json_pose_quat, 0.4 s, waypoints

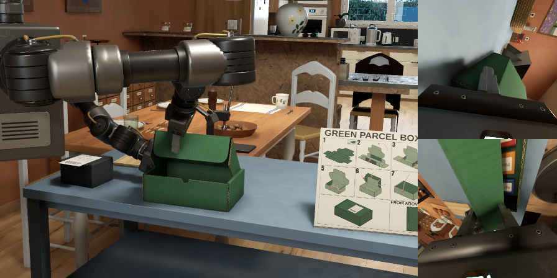R 483 75 971, 10 52 -85, -58 -66 -47, 51. L 533 193 850, 66 -65 -38, 27 -26 93, 0. Base. Camera -59 -1321 1314, 40 89 -22, 91 -41 2
{"right": {"position": [0.483, 0.075, 0.971], "rotation": [0.273, -0.911, 0.308, 0.039], "gripper": 0.051}, "left": {"position": [0.533, 0.193, 0.850], "rotation": [0.515, 0.764, 0.323, 0.216], "gripper": 0.000}, "base": [0.000, 0.000, 0.000]}

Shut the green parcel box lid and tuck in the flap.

{"right": {"position": [0.471, 0.061, 0.928], "rotation": [0.251, -0.914, 0.314, 0.049], "gripper": 0.050}, "left": {"position": [0.534, 0.194, 0.849]}}
